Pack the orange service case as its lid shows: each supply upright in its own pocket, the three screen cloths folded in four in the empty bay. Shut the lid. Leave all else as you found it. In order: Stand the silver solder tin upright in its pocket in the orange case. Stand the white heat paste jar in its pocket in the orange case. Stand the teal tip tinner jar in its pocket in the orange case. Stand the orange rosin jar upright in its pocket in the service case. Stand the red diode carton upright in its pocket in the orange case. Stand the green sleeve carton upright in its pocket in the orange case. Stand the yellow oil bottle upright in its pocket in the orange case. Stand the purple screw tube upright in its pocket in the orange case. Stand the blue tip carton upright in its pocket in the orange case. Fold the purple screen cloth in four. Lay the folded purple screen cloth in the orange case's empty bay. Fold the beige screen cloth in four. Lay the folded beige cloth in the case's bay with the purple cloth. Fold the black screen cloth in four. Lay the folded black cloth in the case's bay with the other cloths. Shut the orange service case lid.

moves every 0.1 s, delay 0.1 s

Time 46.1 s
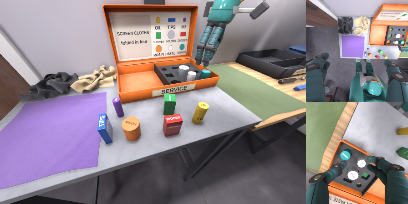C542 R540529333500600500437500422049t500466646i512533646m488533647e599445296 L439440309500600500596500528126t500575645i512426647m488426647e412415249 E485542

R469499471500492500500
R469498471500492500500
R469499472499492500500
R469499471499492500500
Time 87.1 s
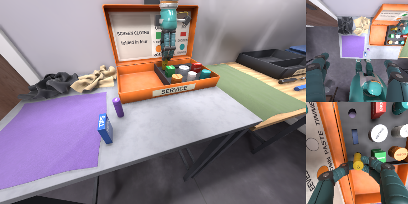C542 R512537363501600498524498403015t500484646i512516647m488517646e556463306 L439439309500600500596500528126t500575645i512426647m488426647e412415248 E485542

R500508500
R500507500
R500507500
R500507500
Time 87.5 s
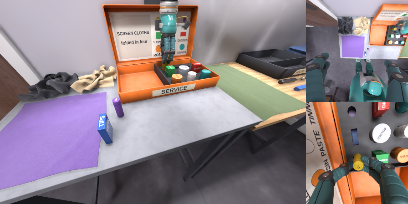C542 R512540363501600498524498403015t500484646i512516647m488517646e556465306 L439440309500600500596500528126t500575645i512426647m488426647e412415249 E485542

hold
hold
hold
Rt500507497i500494498m500495498
Rt500502499i500498499m500498499
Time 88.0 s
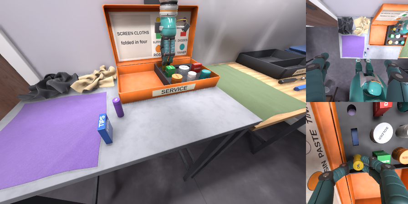C542 R512541363501600498524498403015t500484646i512516647m488517646e556465306 L439440309500600500596500528126t500575645i512426647m488426647e412415249 E485542

Rt500499500i500501500m500501500
Rt500498500i500502500m500502500
Rt500497500i500503500m500503500
Ri500503500m500503500
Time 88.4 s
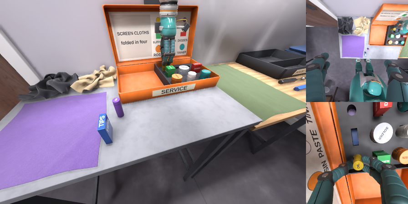C542 R512541363501600498524498403020t500482646i512519647m488519646e556465306 L439440309500600500596500528126t500575645i512426647m488426647e412415249 E485542

Rt500497500i500502500
Rm500499500
Rm500499501
hold
Ri500499500
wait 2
R500495500
